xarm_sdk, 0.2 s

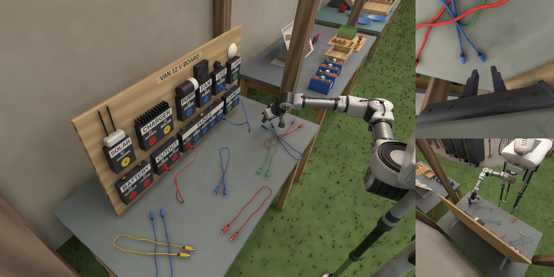R 784 -313 72, 44 -24 -87, 48 88 -1, 28. Base. Camera 383 732 946, 45 -58 -68, -80 -60 -1
arm.set_servo_cartesian([784.4, -312.8, 72.2, -179.7, 30.0, 151.4])
arm.set_gripper_position(217)
base.move(0.0, 0.0, 0.0)

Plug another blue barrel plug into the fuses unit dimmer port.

arm.set_servo_cartesian([788.0, -317.0, 57.6, -179.6, 30.0, 156.1])
